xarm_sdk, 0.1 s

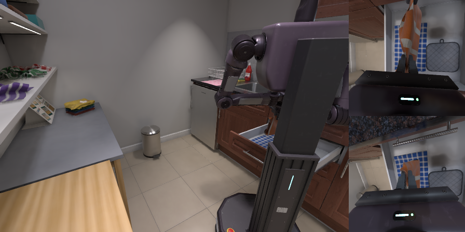R 411 -255 888, 33 -2 -94, -81 -52 -27, 6. L 327 -122 890, 42 -22 -88, -81 -52 -26, 8. Base. Camera -802 436 1356, 91 12 -39, 12 -99 -2
right.set_servo_cartesian([411.1, -255.4, 888.2, -163.8, -11.0, -60.6])
right.set_gripper_position(50)
left.set_servo_cartesian([326.9, -122.4, 889.5, -163.3, -23.3, -64.4])
left.set_gripper_position(61)
base.move(0.0, 0.0, 0.0)

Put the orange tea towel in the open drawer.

right.set_servo_cartesian([397.0, -271.6, 882.5, -165.9, -11.2, -58.7])
right.set_gripper_position(39)
left.set_servo_cartesian([308.5, -141.6, 884.0, -164.9, -22.6, -62.2])
left.set_gripper_position(43)
base.move(0.0, 0.2, 0.0)
